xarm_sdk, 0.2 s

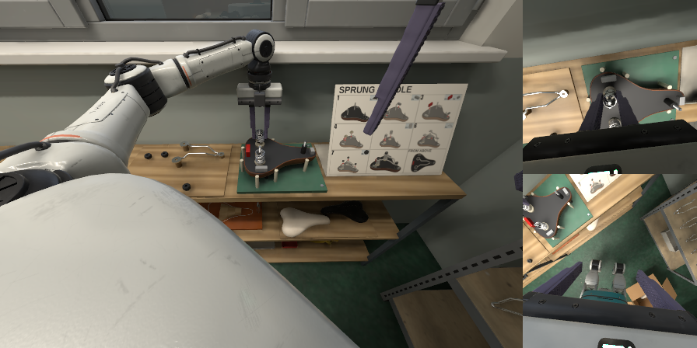R 372 10 353, 0 0 -100, 0 -100 0, 128. L 522 411 113, 0 0 -100, 68 -74 0, 30. Base. Camera 130 53 467, 51 46 -73, 67 -75 0
right.set_servo_cartesian([372.3, 10.1, 352.6, -179.9, 0.0, 0.1])
right.set_gripper_position(850)
left.set_servo_cartesian([521.8, 411.3, 113.0, -179.9, 0.3, 42.5])
left.set_gripper_position(202)
base.move(0.0, 0.0, 0.0)

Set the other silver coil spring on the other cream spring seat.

left.set_servo_cartesian([521.2, 412.0, 108.8, -179.9, 0.7, 42.4])
left.set_gripper_position(0)
